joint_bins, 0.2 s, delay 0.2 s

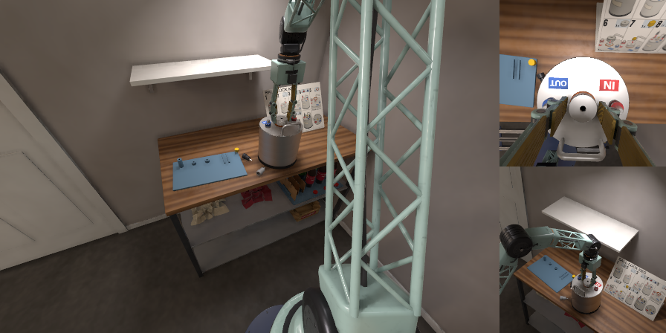R joints 23 30 91 0 59 165, 759 -306 245, 0 0 -100, -14 -99 0, 66. Torso joints 20. Camera 57 176 658, 69 -31 -66, -41 -91 0

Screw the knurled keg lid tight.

128 128 128 128 128 93 95 128
